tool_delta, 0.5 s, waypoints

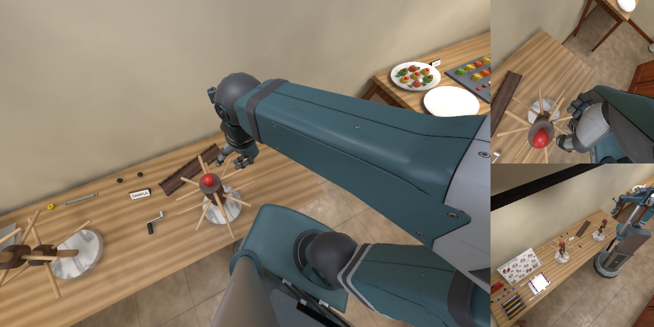R -45 426 202, -57 80 -18, 76 60 25, 45, tips 15 17 124, 23 77 125, 6 77 125. Base. Camera 1737, 0 90 43, 100 0 0

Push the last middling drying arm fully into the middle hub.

done
